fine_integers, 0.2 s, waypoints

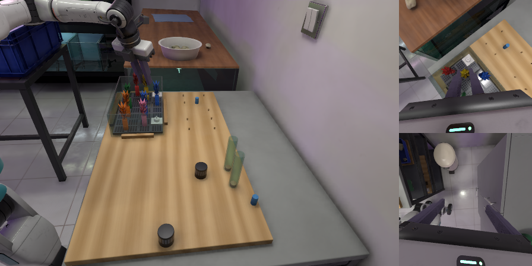R 460 -420 233, 0 0 -100, 0 -100 0, 128. L 295 604 115, 11 36 -93, 95 -30 0, 22. Base. Camera 542 -206 486, -3 81 -59, 100 8 6
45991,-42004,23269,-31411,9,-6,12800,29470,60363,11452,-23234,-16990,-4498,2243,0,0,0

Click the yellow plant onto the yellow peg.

46013,-41990,23264,-31412,9,-4,12800,29474,60362,10809,-23239,-16983,-4509,0,10,1,-1
